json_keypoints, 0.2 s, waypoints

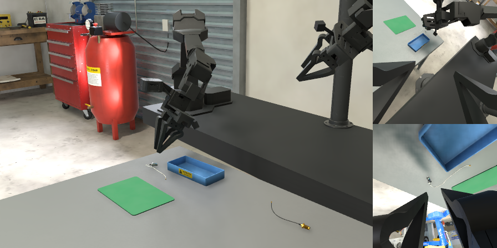R 436 -27 902, 53 -13 -84, 28 96 3, 23. L 223 223 1090, 28 -67 -69, -81 -55 21, 66. Camera 894 796 1250, -52 -80 -30, -83 56 -3
{"right": {"points": [372.0, -12.2, 1002.6, 429.8, -48.1, 901.4, 441.9, -6.4, 902.8]}, "left": {"points": [189.1, 302.8, 1173.0, 187.9, 198.9, 1099.2, 257.4, 246.2, 1081.4]}}

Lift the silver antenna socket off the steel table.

{"right": {"points": [378.7, -13.2, 993.3, 434.9, -51.8, 892.2, 448.1, -10.4, 893.1]}, "left": {"points": [189.2, 302.9, 1173.0, 188.1, 199.0, 1099.1, 257.7, 246.4, 1081.5]}}
